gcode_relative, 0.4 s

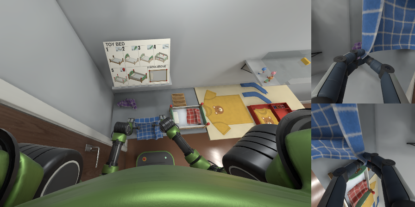R 414 -71 211, 74 4 -67, 67 -3 74, 0, tips 0 -3 146, 12 8 147, -12 9 148. L 405 163 211, 73 -10 -67, -67 4 -74, 0, tips 0 4 145, 12 -4 147, -12 -1 146. Base. Camera 95 -4 1064, 47 -3 -88, -6 -100 0

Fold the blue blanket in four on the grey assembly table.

T1 G91 G1 X15.1 Y0.8 Z-29.9
T2 G91 G1 X15.7 Y0.0 Z-29.8 A1.0 B-0.1 C1.4 S0.0
